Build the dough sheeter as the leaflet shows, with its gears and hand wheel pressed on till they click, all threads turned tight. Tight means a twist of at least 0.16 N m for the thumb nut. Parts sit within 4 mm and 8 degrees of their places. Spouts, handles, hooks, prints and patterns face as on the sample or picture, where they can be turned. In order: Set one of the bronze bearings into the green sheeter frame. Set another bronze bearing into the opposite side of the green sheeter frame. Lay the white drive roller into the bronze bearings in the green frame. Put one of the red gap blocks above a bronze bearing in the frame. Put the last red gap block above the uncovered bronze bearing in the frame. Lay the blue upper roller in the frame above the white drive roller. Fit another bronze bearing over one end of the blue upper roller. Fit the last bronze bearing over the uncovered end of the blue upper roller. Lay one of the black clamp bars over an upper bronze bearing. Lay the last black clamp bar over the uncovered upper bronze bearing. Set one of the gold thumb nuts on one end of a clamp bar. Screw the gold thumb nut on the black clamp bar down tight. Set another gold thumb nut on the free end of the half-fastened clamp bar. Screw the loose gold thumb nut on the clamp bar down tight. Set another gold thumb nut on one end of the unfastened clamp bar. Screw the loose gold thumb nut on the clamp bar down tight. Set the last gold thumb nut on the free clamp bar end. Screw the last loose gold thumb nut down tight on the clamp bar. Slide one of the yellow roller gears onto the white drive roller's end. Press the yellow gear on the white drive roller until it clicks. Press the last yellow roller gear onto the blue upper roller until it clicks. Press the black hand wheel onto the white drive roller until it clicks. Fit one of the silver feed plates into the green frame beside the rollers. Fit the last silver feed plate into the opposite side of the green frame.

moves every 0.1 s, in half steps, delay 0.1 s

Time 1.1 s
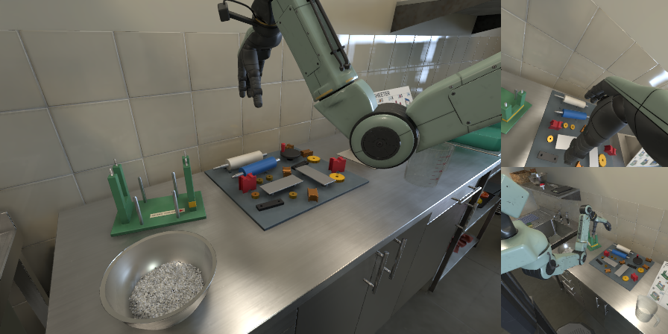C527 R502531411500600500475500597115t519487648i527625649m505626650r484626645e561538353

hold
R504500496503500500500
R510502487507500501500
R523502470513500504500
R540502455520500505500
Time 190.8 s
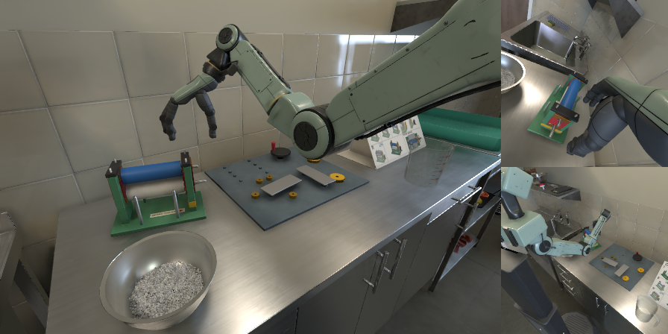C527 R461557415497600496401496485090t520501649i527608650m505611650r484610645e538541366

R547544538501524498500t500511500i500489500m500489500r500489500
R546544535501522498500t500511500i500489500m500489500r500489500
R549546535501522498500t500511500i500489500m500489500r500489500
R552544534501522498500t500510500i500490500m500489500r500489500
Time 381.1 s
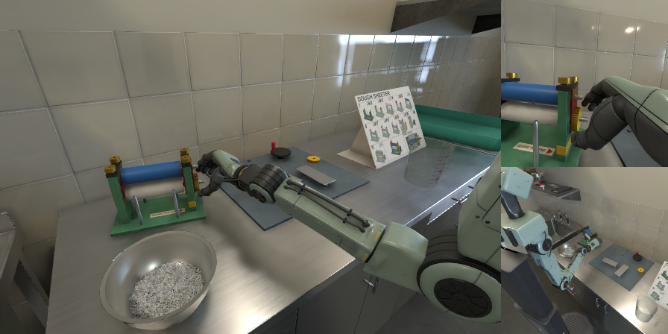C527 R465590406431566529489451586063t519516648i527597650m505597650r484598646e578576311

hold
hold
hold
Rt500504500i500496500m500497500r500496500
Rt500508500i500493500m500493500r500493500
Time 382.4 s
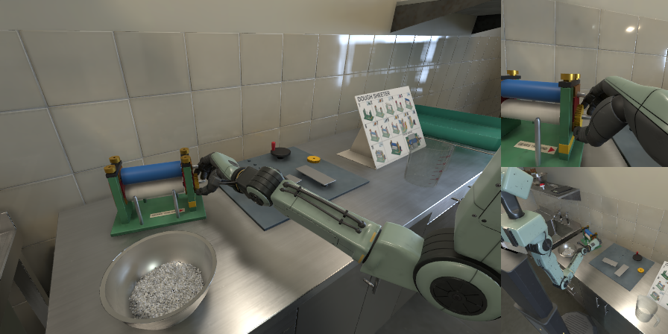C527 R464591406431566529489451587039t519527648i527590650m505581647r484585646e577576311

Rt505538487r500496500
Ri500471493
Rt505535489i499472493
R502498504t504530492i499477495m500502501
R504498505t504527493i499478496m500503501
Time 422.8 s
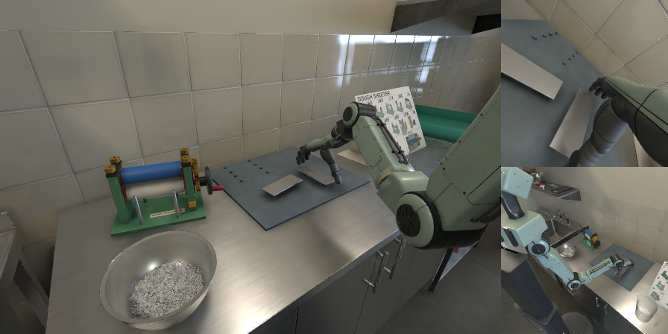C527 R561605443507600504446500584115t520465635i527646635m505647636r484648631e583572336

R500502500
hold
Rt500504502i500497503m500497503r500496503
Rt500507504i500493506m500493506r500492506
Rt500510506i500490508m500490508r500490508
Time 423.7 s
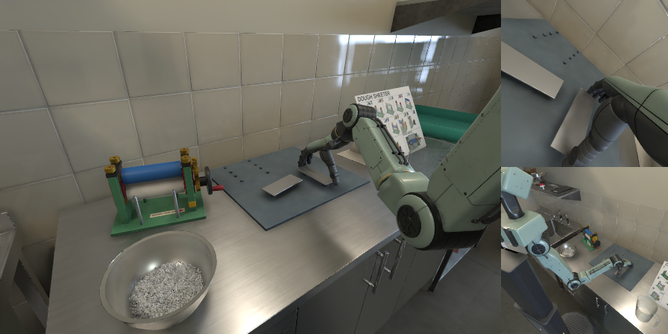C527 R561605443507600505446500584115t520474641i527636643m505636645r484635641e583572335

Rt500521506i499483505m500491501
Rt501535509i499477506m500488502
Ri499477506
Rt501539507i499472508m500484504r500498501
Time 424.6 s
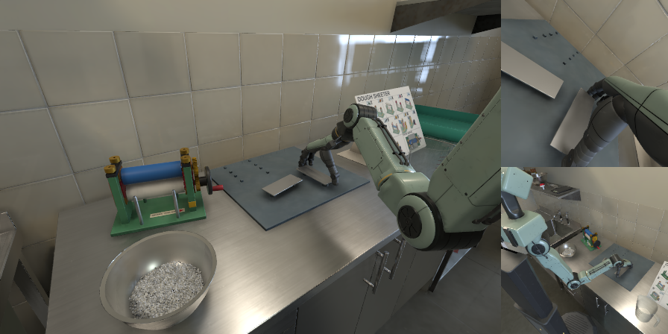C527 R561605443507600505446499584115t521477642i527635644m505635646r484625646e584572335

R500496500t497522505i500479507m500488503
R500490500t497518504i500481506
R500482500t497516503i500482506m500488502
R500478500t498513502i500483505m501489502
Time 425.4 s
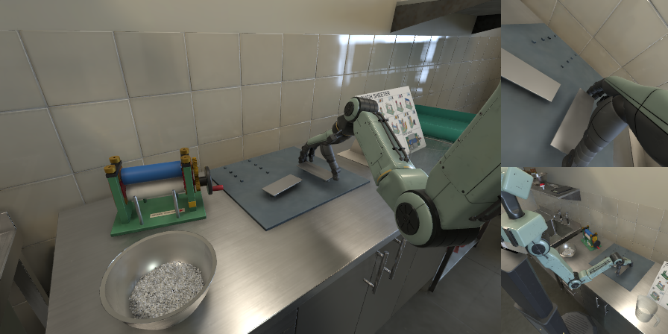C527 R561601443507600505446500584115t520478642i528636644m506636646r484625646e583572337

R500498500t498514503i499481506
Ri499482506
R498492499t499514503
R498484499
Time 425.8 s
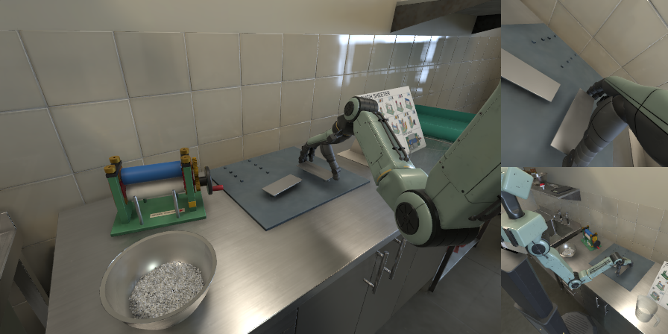C527 R561600443507600504446500584115t519478642i528636644m506636646r484625646e583572337

R491468496500496500500
R481450489499492502500
R471430479497488505500
R460414467494484505500
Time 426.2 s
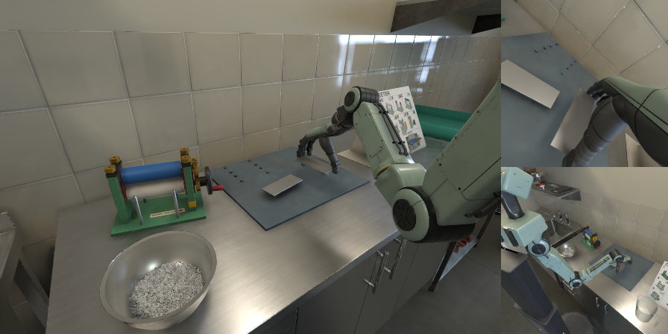C527 R558592442506600505443500582115t520478642i528636644m506636645r484625646e583571339

R449404457495478504500
R439402455495472504500
R427412465497466500500
R409428487503462500500
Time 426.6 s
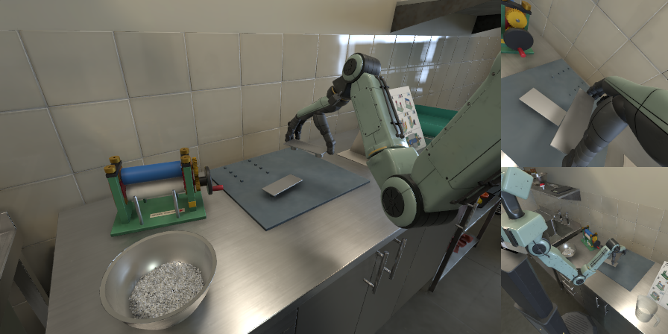C527 R546571433503600503429500570115t520478642i528636644m506636645r484625646e580568345

R394446511504462501500
R384466529507466500500
R381476534510468502500
R379480530510470502500
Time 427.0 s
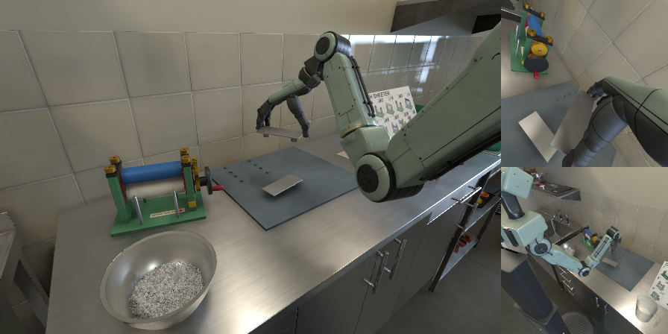C527 R523561436503600509412498548115t520478642i528636644m506636645r484625646e571561357

R379478523512470504500
R379476515512470504500
R378476510512472504500
R377476504512472504500
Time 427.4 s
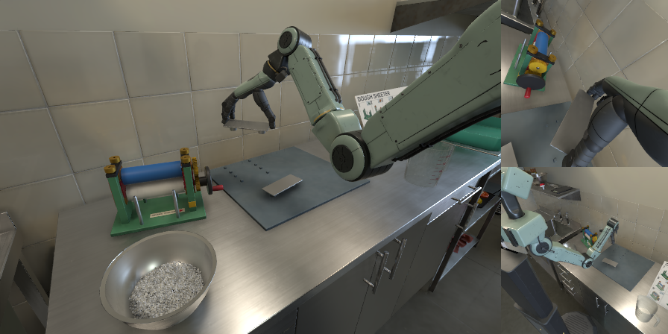C527 R496556441499599516404494527115t520478642i528636644m506636645r484625646e559553365

R376474496512472504500
R379472488513474506500t498513503
R381474482513474506500
R381472475511474505500
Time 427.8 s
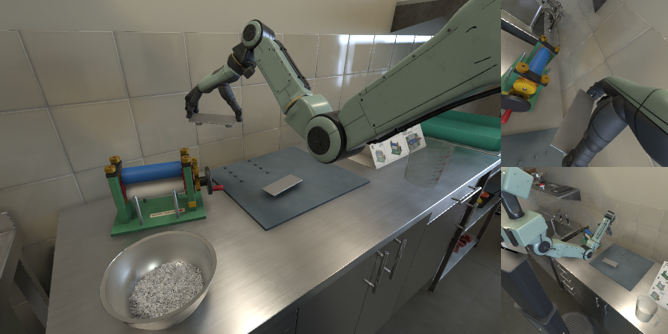C527 R469551440492597524401491506115t520478642i528636644m506636646r484625646e546544368

R381472470511476505500
R383474464511476505500
R388490458506476502500
R393516454498476499500t497512502i500482506m500489502
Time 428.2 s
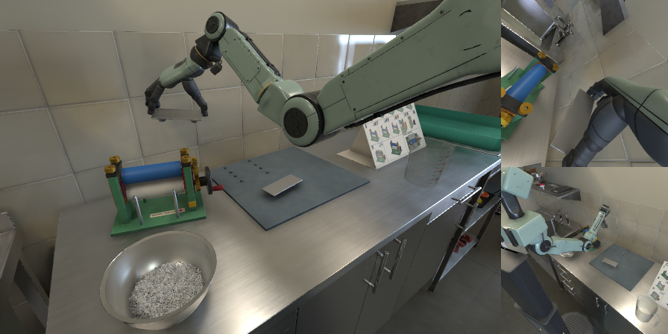C527 R443545433485595529402489486115t520478642i528636644m506636646r484625646e532534368

R415548457491480496500
R451576465484486491500
R476592471481490489500t498512503i499482506
R491592471478494489500t498513503
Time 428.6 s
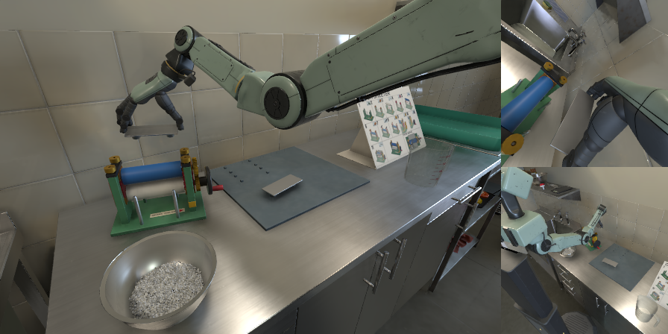C527 R428558424488598518404493474115t520478642i528636644m506636645r484625646e523525368

R501584471481496489500
R506570475484498491500
R505554479489498495500
R506538485492500497500
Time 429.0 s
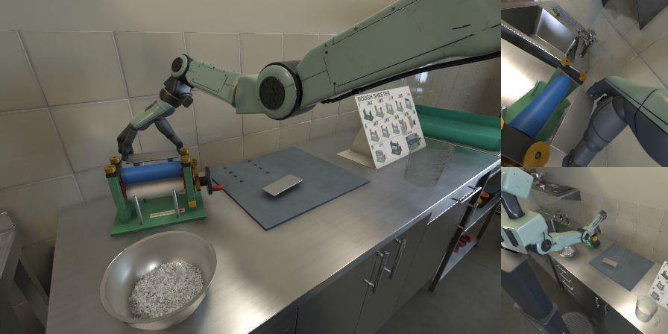C527 R428575417496600505404497472115t520478642i528636644m506636645r484625646e520520368

R504522491496500499500
R502510497497500500500
hold
Rt498512502
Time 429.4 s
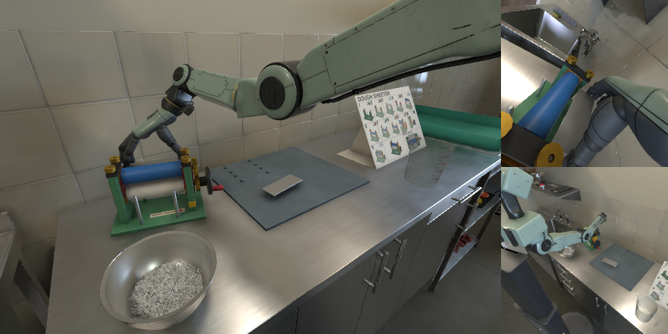C527 R429579416496600501404497472115t520478642i528636644m506636645r484625646e520521368

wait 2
R502502494498500499500
R501506488495500497500t498513503i499481506
R501512491
R500516497
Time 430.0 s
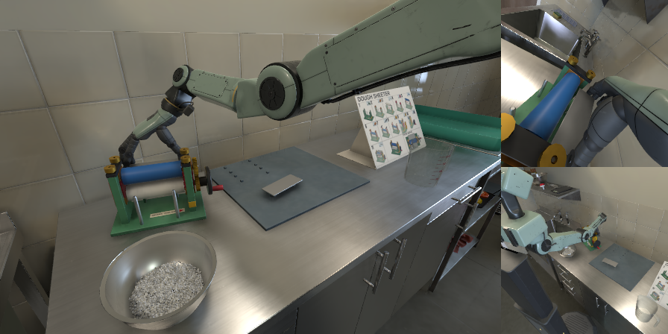C527 R429580414498600500404498472115t520478642i528636644m506636645r484625646e520520368

R501522498
R500520500
R500518500
R500514500
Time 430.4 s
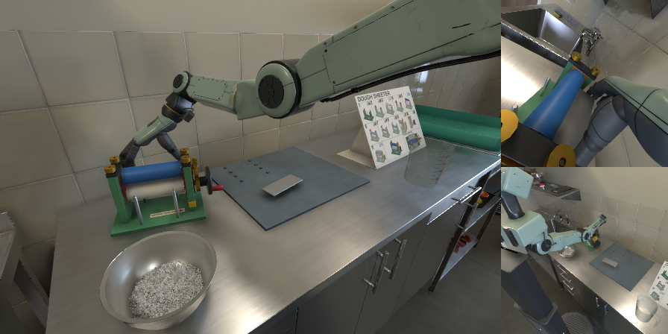C527 R429585414498600499404498472115t520478642i528636644m506636645r484625646e519520368

hold
R500502500
hold
hold
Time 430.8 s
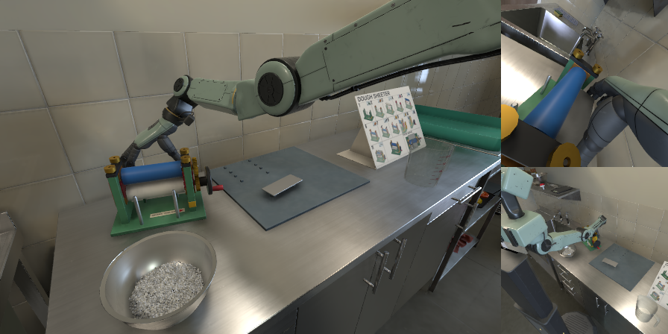C527 R429586414497600499404497472115t520478642i528636644m506636645r484625646e519519369

Rt503510503i500487505m500492502
Rt498503501i500496502m500497501
Rt499500500i500501500m500501500
Rt499499499m500501499r500501500
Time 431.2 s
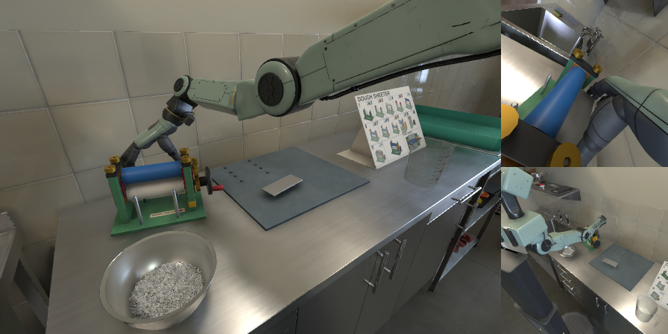C527 R429586414497600499404497472115t521477642i528637644m506637645r484625646e519519369

R500502500i500500499r500502499
Rt498499499i500500499m500500499r500502499
Rt504497498i500502498m500503498r500504498
Rt501493495i500506494m500506494r500509495
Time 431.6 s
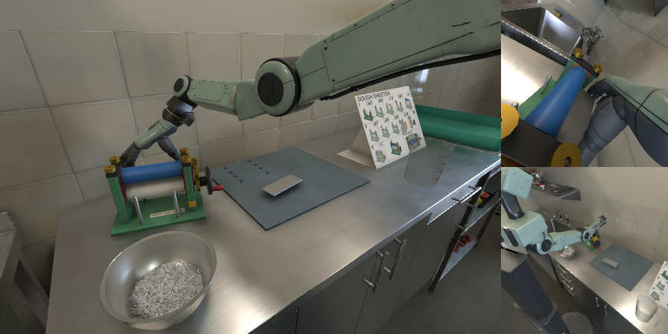C527 R429587414498600499404498472115t519476641i528639642m505638644r484627645e519519369

Rt501492495r500509494
Rt497497497i500502497m500502497r500508494
Rt498501500r500509494
Rm500499500
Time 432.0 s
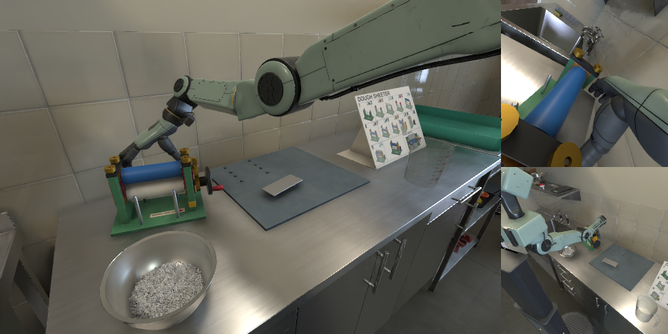C527 R429587414498600499404498472115t520469637i528644637m505644639r484636639e519519369

Ri499499501m500499500
Rt500499500
hold
R500498500i500499500
R500490500502500501500
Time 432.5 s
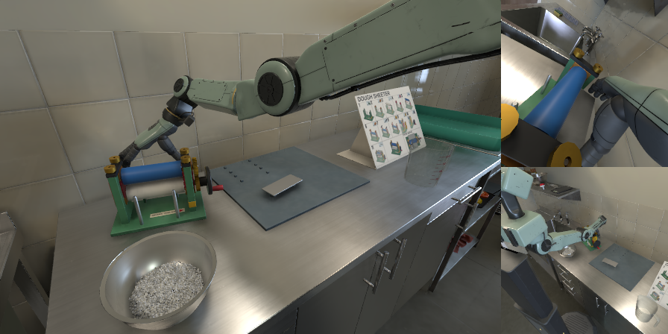C527 R429587414498600499404498472115t519470638i527642638m505643639r484643635e519519369

R500478500
R501460498
R500442500
R497422500497500500500
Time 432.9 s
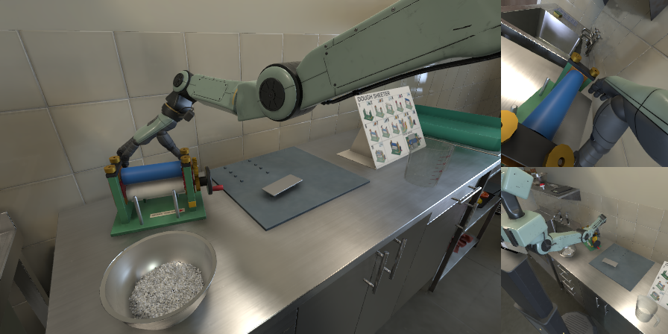C527 R429582414497600500404497472115t519470638i527641638m505643639r484643635e520521368

R495404504
R496392502
R499384502498498499500
R507380497
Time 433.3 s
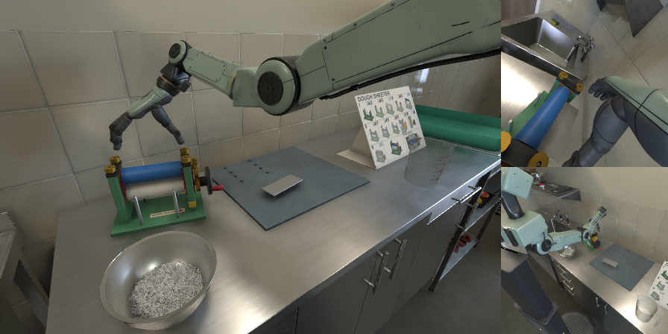C527 R428562414497600499404496472115t519470638i527641638m505643639r484643635e519518369

R517388493
R537440482
R553494474
R562528468
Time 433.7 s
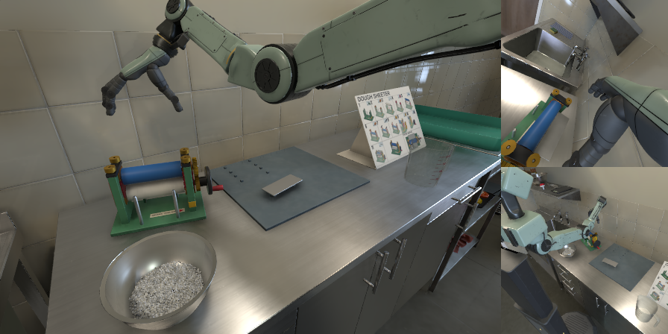C527 R432540412497600499404496471115t519470638i527641638m505643639r484643635e519515371

R565556463498500499500
R571580455
R576586448
R579582443
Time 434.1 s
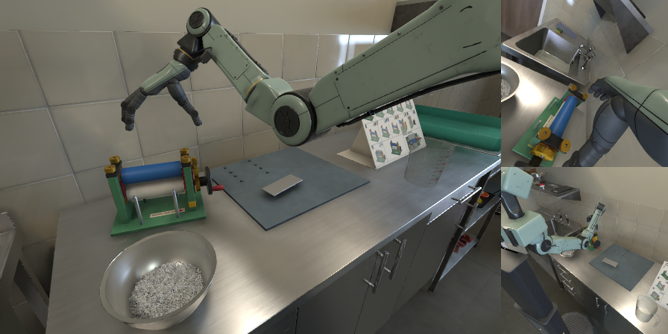C527 R447550404496600499404496471115t519470638i527641638m505643639r484643635e529535364

R583576438
R585568435
R582560433
R578550435
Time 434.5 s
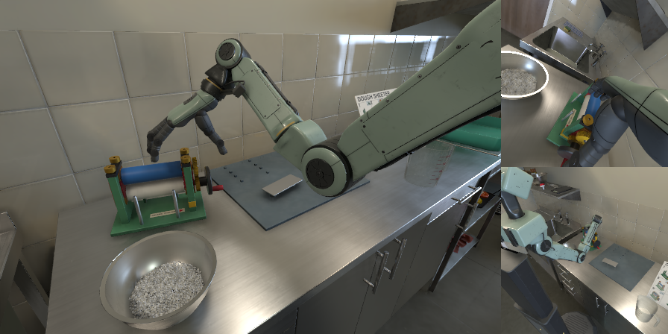C527 R464566391496600499404496471115t519470638i527641638m505643639r484643635e543555351

R567536442
R553522452500500497500
R537510468
R521504481
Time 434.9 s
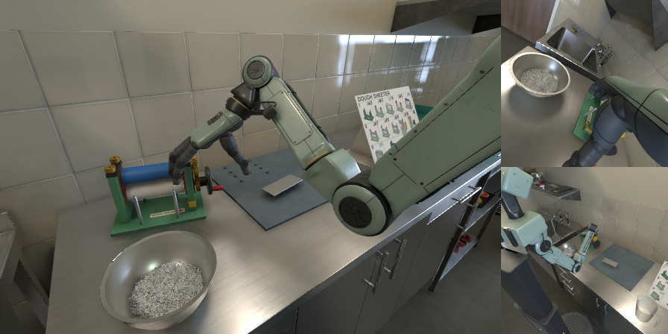C527 R479573379497600500404497472115t519470638i527641638m505643639r484643635e555566339

hold
R501504498
R500502500
hold
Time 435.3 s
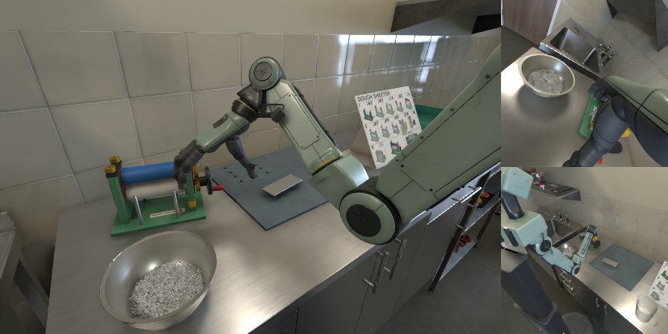C527 R482574376497600499404497471115t519470638i527641638m505643639r484643635e557567337

hold
R500490500e500490500
R500474500e500474500
R500460500e500462500
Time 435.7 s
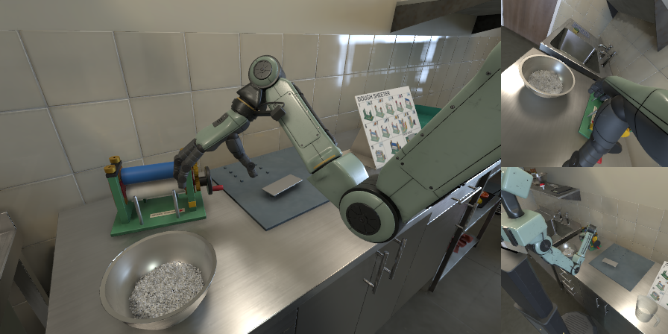C527 R482572376497600499404497471115t519470638i527641638m505643639r484643635e557566338

R501450498e498456503
R500448500e498456503
R500454500e499458502
R500462500e501460498
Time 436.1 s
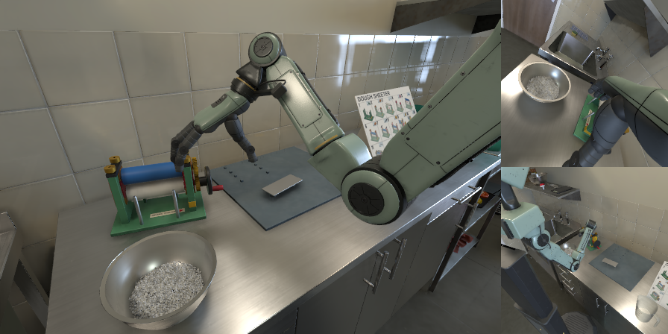C527 R482561376497600499404497471115t519470638i527641638m505643639r484643635e557557338

R500462500e501460498
R500460500e500460500
R500464500e501462498
R500476500e506466495
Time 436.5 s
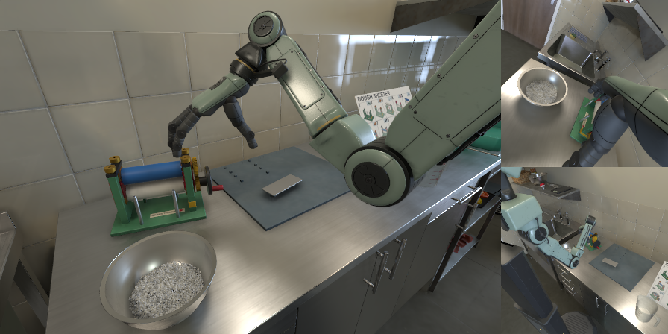C527 R482553376497600499404497471115t519470638i527641638m505643639r484643635e557548338

hold
hold
hold
hold
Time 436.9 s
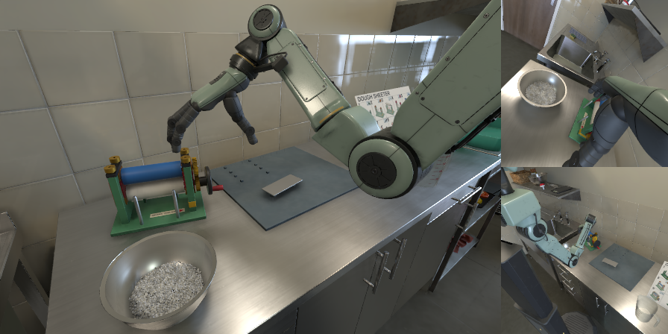C527 R482551376497600499404497471115t519470638i527641638m505643639r484643635e557544337

hold
B500500501
B499500504
R500500500 B499500510
B498500517
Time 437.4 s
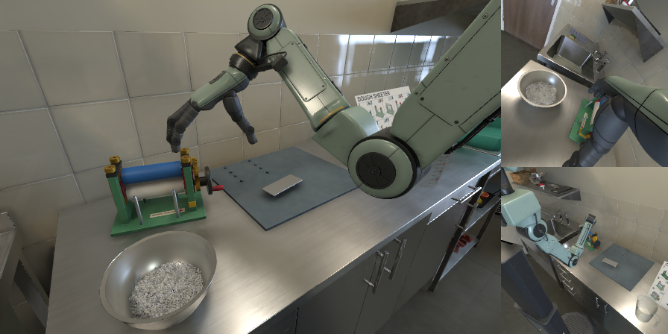C527 R482551376497600499404497471115t519470638i527641638m505643639r484643635e557544337

B497500523
B496500528
B496500533
B496500538
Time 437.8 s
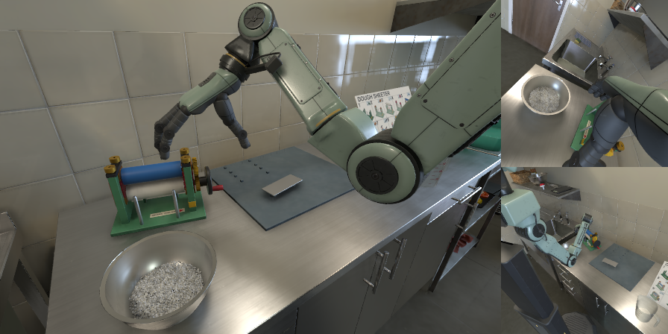C527 R477551367497600499406497465115t519470638i527641638m505643639r484643635e555544333

R498500499 B495500543
B494500548
B493500552
B493500556
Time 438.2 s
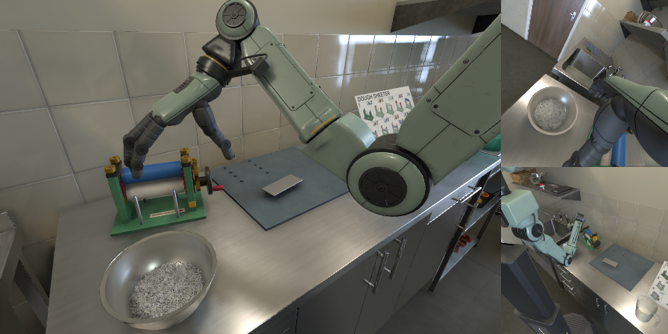C527 R470551349498600499412497453115t519470638i527641638m505643639r484643635e552544326

R502498499 B493500559
B493499562
B492499564
B492499566
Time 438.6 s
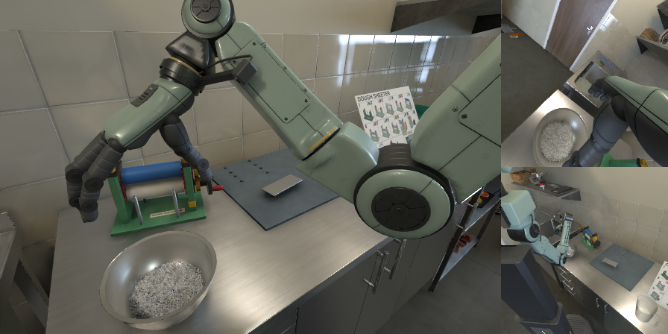C527 R465551323498600498422497438115t519470638i527641638m505643639r484643635e550544315

B492499567
B491499568
B491499568
R502500499 B492499568
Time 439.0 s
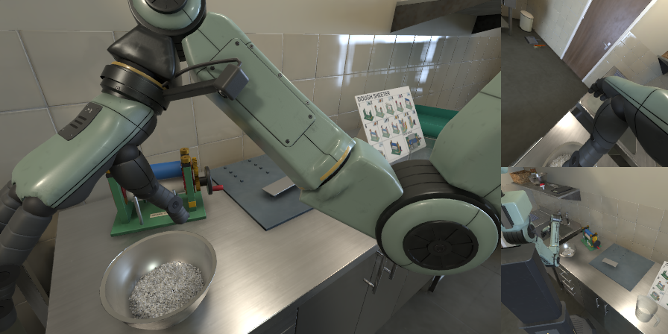C527 R465551292498600498436497423115t519470638i527641638m505643639r484643635e549544302

B492499567
B492499566
B492499564
B492499562
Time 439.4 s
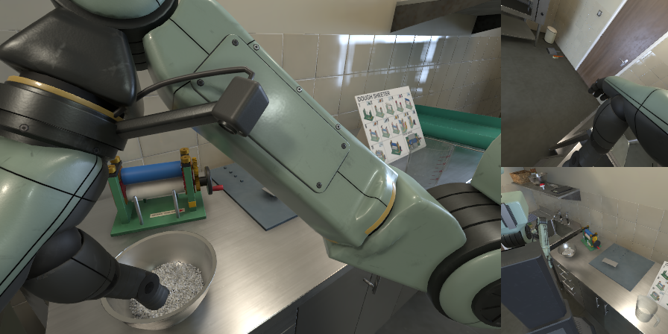C527 R471551262499600498454497411115t519470638i527641638m505643639r484643635e552544289

B492499560
B493499557
B494499553
B495499548
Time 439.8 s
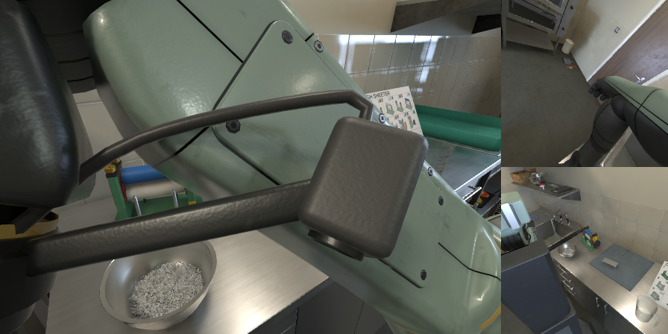C527 R483551236499600498471497404115t519470638i527641638m505643639r484643635e556544278

B495499544
B495500540
R500498502 B496500535
B496500530
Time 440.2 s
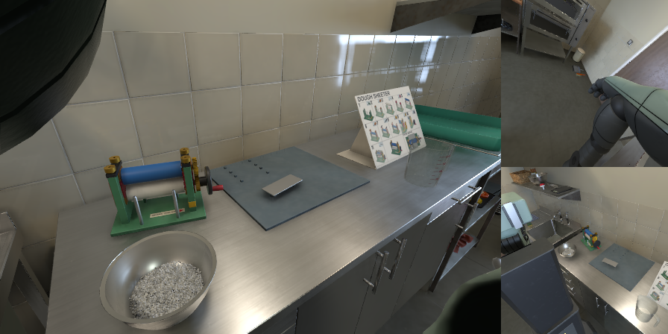C527 R493551219500600497484497401115t519470638i527641638m505643639r484643635e561544270

B497500525
B498500518
R498502501 B499500512
B499500507
